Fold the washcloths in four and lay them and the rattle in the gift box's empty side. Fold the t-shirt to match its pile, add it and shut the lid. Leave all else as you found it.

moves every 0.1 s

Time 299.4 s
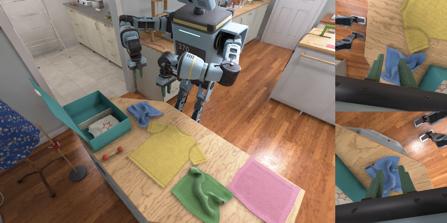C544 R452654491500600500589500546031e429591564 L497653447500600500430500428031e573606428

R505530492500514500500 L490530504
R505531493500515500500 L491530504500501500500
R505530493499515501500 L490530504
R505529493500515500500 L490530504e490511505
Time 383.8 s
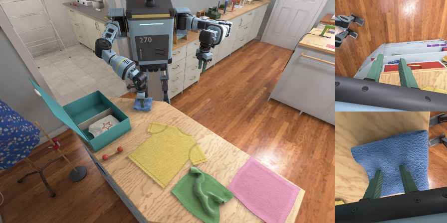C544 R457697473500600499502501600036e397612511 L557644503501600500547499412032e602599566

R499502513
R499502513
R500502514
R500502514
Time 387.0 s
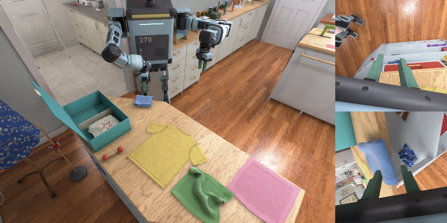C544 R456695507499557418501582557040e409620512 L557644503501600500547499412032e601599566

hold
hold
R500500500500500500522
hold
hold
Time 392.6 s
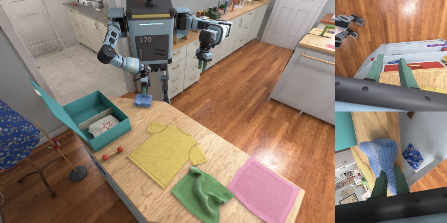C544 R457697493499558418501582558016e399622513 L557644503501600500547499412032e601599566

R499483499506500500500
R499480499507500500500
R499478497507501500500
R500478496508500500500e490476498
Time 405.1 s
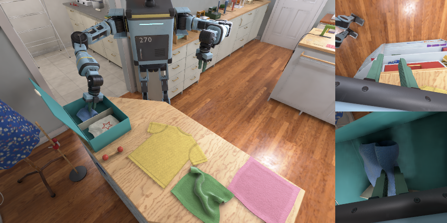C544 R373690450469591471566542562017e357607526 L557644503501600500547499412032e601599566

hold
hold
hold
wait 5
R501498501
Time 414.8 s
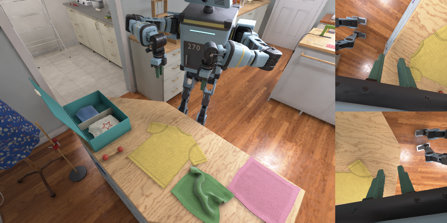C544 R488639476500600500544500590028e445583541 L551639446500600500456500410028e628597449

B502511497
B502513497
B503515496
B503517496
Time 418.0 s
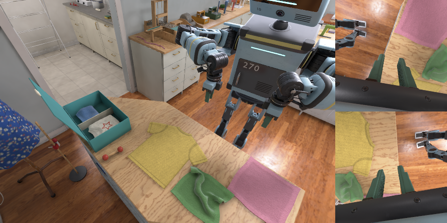C544 R555639418500600500560500580028e524584490 L611639376500600500440500420028e687597366

B508539490
B508539490
B507539491
B507538491
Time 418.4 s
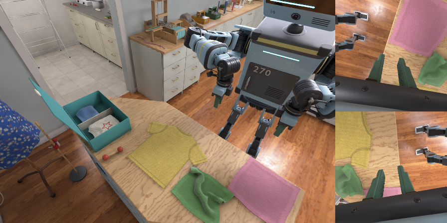C544 R564639409500600500562500578028e536583481 L619639366500600500438500422028e695597352

B507537491
B508536491
B508536491
B507535491
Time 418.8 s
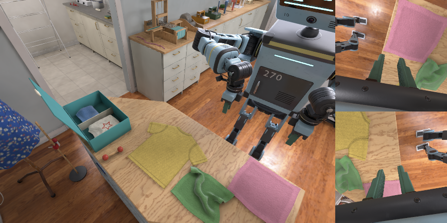C544 R573639398500600500565500576028e547583472 L627639353500600500436500424028e702597338

B506534491
B506533492
B506532492
B506531493
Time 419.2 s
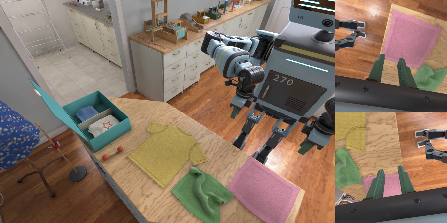C544 R580639390500600500567500575028e557583463 L633639344500600500434500425028e708597326

B506529493
B506528493
B506527493
B505526494
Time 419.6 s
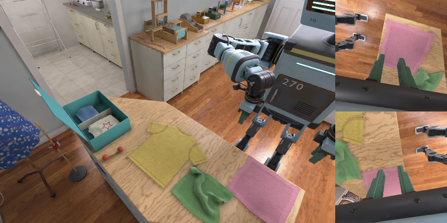C544 R587639381500600500568500573028e565583455 L639639333500600500432500427028e713597315

B505524494
B504523494
B504521495
B504519495
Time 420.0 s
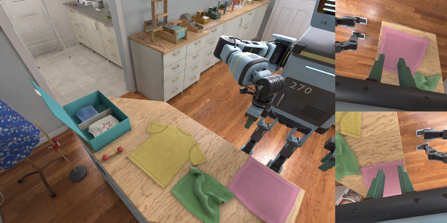C544 R592639374500600500570500572028e571584449 L643639326500600500431500428028e717597306

B504518495
B503517496
B503515497
B502512497
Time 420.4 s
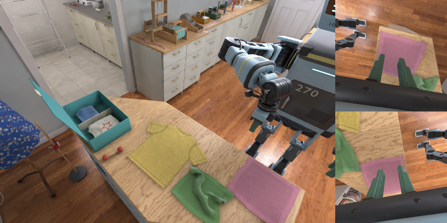C544 R596639369500600500570500571028e576584444 L646639320500600500430500429028e719597299

B502511497
B502509498
B502508498
B501506498
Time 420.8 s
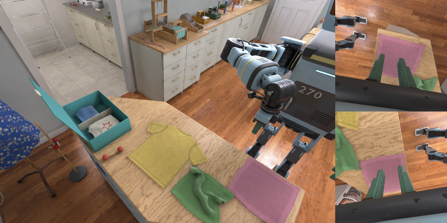C544 R597639367500600500571500570028e578583442 L647639318500600500429500429028e721597296

B500504499
hold
hold
hold
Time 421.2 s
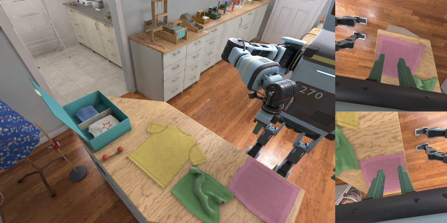C544 R598639367500600500571500570028e579583441 L648639317500600500429500429028e721597295

hold
hold
hold
hold
R502508500 L500508502
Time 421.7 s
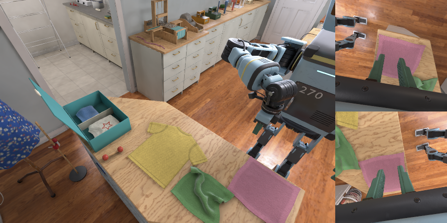C544 R598639367500600500571500570028e579583441 L647639317500600500429500429028e721597295

R505518499 L501518503
R509529498 L502529504
R511534498 L503535506
R512538499 L503539507
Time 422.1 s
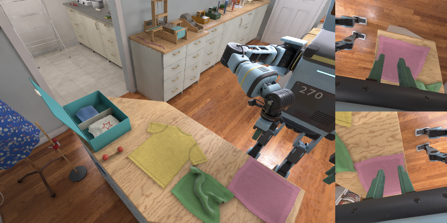C544 R601651366500600500571500570028e578589439 L648651319500600500429500429028e722603295

R512538498e501515492 L502537507500501500500
R512539498e502515491 L503539507
R512538498e502518491 L503539507
R512538498500501500500e503519491 L503538507
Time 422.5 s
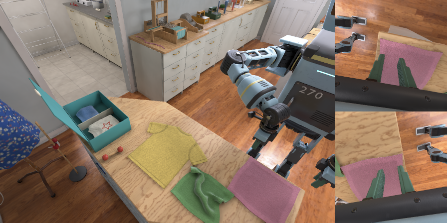C544 R606668365500600500571500570028e579597435 L649668322500600500429500430028e723612295

R512538499e504520490 L503538507
R512538499e504520490 L503538507
R511538499e505521490 L503538507500501500500
R509530498e505517492 L502530505
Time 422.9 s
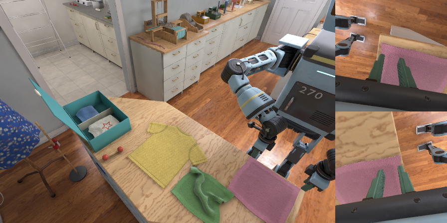C544 R612685364500600500572500570028e581606430 L651685326500600501428500430028e723620297

R506520498 L501520503
R503511500 L501512502
hold
R500500500
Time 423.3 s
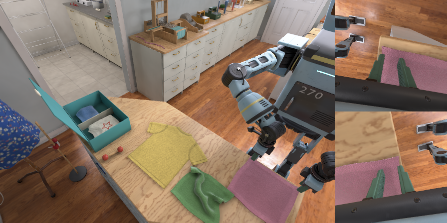C544 R613691364500600500572500570028e582609429 L651691326500600500428500430028e722623298

hold
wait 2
R500499500
hold
hold
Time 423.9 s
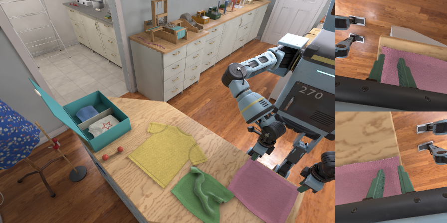C544 R613691364500600500572500570028e582609429 L651691326500600500428500430028e723623298

hold
R499503500 L500503500
R499507500 L500506500
R500511500 L500511501
R500513500 L499513501
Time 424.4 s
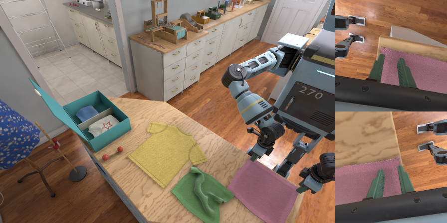C544 R613693364500600500572500570028e582611429 L651693326500600500428500430028e722624298

R499514501 L500514501
R499513500 L500514500e497503502
R500511500 L500511500
R500508500 L500507500
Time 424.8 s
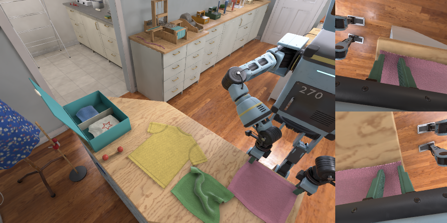C544 R613699364500600500572500570028e583614428 L651699327500600500428500430028e721626299

R500504500 L500505500
hold
R500501500
L500501500
R500501500500500499497 L500501500500500500497
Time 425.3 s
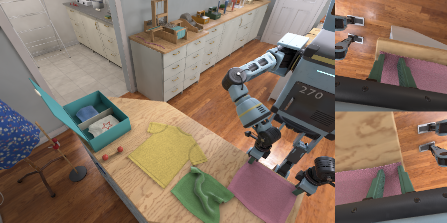C544 R613700364500600500572500570028e583615428 L651700327500600500428500430028e721626299

hold
R500501500500500500500 L500501500500500499497
R500501500500500500497
L501501500500500500497
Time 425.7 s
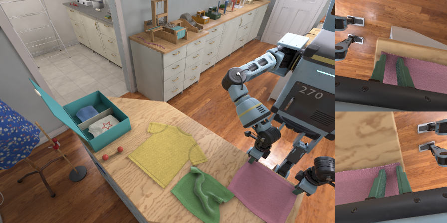C544 R613700364500600500572500570022e583615428 L651700327500600500428500430022e721626299

R500501500500500500497
L500501500500500500497
R500500500500500500497
L500501501500500500497
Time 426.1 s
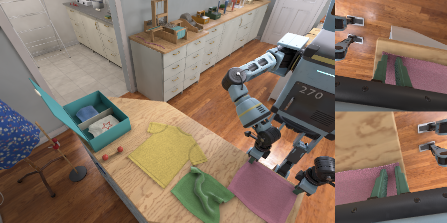C544 R613700364500600500572500570017e583615428 L651700327500600500428500430017e721626299

R500501500500500500497
L501501500500500500497
R500501501500500500497
L500501500500500499497
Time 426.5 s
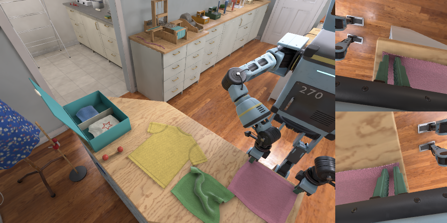C544 R613700364500600499572500570011e583615428 L651700327499600500428499430012e721626299

R500501500501500500497
L500501500500500500497
R500501500500500500497
hold
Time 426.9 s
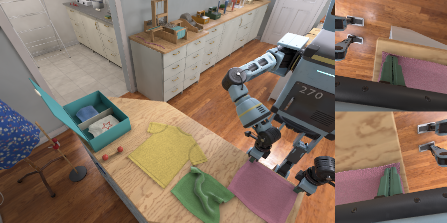C544 R613700364500600500572500570000e583615428 L651700327500600500428500431000e721626299

hold
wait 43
R500497500 L500498500
R500493500 L500494500
R499489499 L500488499
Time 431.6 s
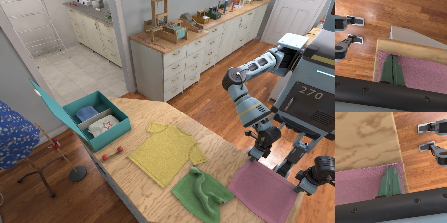C544 R613698364500600500572500570000e583614428 L651699327500600500428500430000e721626299

R499485499 L499484499
R499484499e498488500 L499484499
R499485499 L499485500
R499488499 L499488500
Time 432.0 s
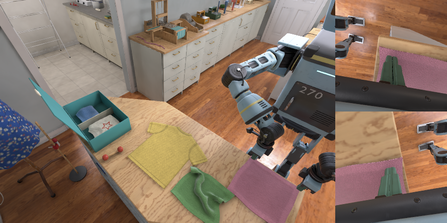C544 R612692364500600500572500570000e582610429 L650692326500600500428500430000e722623298

R499491500 L499491499
R500496500
L500499500
hold
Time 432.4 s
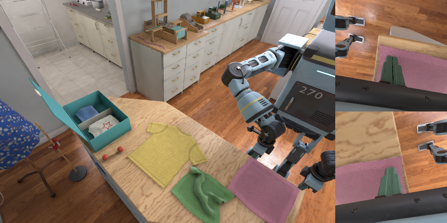C544 R612689363500600500572500570000e582609429 L650689326500600500428500431000e721622298

R500500500
R500500500500500500540 L500501500500500500540
R500503500500500500540 L500503500500500500540
R499506499500500500539 L500506499501500500540
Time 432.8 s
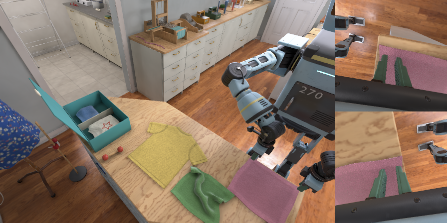C544 R612690363500600500572500570028e582609429 L650690326500600500428500431024e721622298

R499509499 L499509498501500500529
R498511498 L498511498
R498513499 L498513499
R499513500 L499513499
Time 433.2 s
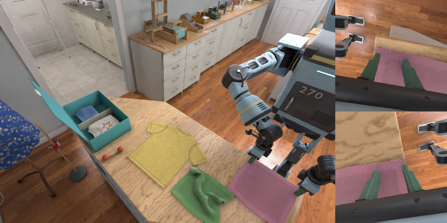C544 R611695363500600500572500570046e583612428 L649695325500600501428500430046e721624298

R500512500 L500513500
R501511499 L500512500
R501510500 L500510500
R500508500 L500507500
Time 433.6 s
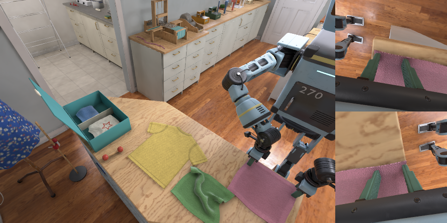C544 R612700363500600500572500570046e583615428 L649700325500600501428500430046e721627299

hold
hold
R499502500500500500497 L500502500500500500497
L500502500500500500496
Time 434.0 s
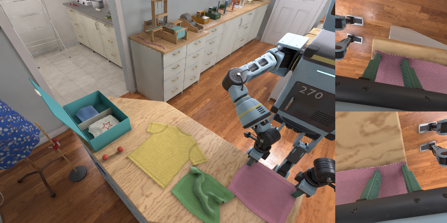C544 R611700363500600500572500570043e584615428 L649700325500600500428500431042e721627300

R500501501500500500497
L501502500500500499497
R500502501501500499497
L501502500500499500497
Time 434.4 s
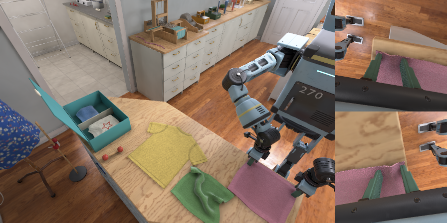C544 R611700363500600500572500570038e584615428 L649700325500600500428500430036e721627300

R500501500500500500497
L500502500500500500497
R500502501500500500497
L501502500500500499497
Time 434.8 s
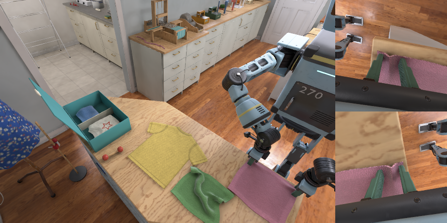C544 R611700363500600499572501570032e584615428 L649700325499600500428500430031e721627300

R500502501501500500497
L500502500500500500497
R500501500500500500497
L501502500500500500497
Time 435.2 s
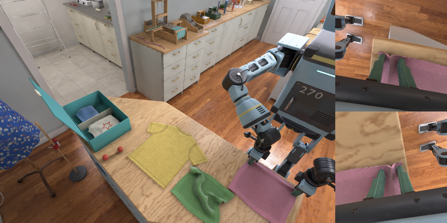C544 R612700363500600500571501570026e584615428 L649700325499600500428499430025e721627300

R500502501500500500497
L501502500501500499497
R500501501501501499497
L501502500500500500497
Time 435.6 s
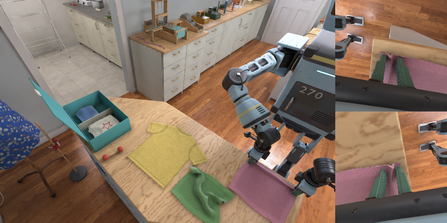C544 R612700363500600500572500570021e584615428 L649700325500600500428500430022e721627300

R499502500500500500497
L501502500500500499497
R500501501500500500497
L500502499500500500497
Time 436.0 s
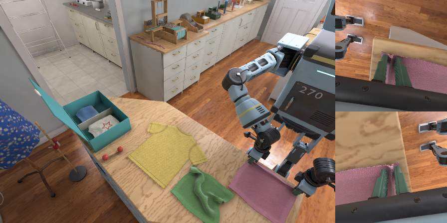C544 R611700363500600499572500570015e584615428 L649700325500600500428500430014e721627300

R500502500501500500497
L501502500500500500497
R500502501500500500497
L501502500500500499497
